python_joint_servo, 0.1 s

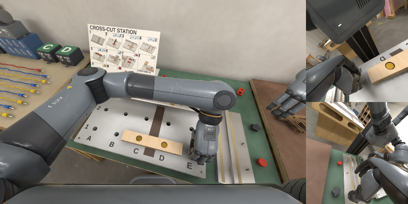R joints 89 109 -108 84 -48 105 36, 367 -472 174, 0 1 -100, -65 76 1, 53, tips 17 12 124, 27 81 125, 6 81 125, -16 81 121. L joints 79 11 -71 104 117 -90 -76, 242 -144 86, -2 4 -100, 100 -9 -2, 14, tips 16 -32 123, 25 -64 125, 6 -62 124, -13 -57 121. Torso joints 606. Base. Head 0 53. Camera 124 0 533, 60 0 -80, 0 -100 0
right.servo_j([1.561, 1.896, -1.882, 1.471, -0.838, 1.832, 0.633])
right.gripper.move(0.053)
right.move_thumb(0.017, 0.012, 0.124)
right.move_index(0.027, 0.081, 0.125)
right.move_middle(0.006, 0.081, 0.125)
right.move_ring(-0.016, 0.081, 0.121)
left.servo_j([1.378, 0.188, -1.232, 1.823, 2.034, -1.563, -1.323])
left.gripper.move(0.014)
left.move_thumb(0.016, -0.032, 0.123)
left.move_index(0.025, -0.064, 0.125)
left.move_middle(0.006, -0.062, 0.124)
left.move_ring(-0.013, -0.057, 0.121)
torso.move(0.606)
base.move(0.000, 0.000, 0.000)
head.move(0.001, 0.925)

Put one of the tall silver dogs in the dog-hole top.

left.servo_j([1.372, 0.185, -1.242, 1.821, 2.023, -1.557, -1.328])
left.gripper.move(0.000)
left.move_thumb(0.020, -0.047, 0.118)
left.move_index(0.024, -0.053, 0.122)
left.move_middle(0.006, -0.057, 0.122)
head.move(0.004, 0.925)
